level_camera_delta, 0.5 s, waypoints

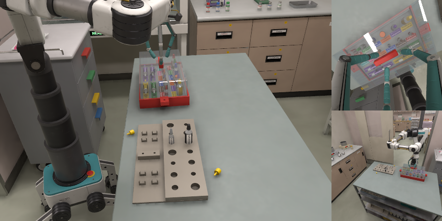R -40 481 1087, -1 100 0, -83 -1 -56, 60, tips 0 -31 199, 43 26 199, -24 15 199. Base. Camera 629, -2 57 82, 100 4 0

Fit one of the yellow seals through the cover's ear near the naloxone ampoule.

R500488501500500500528t500484500i507504500m485508500 B500500500
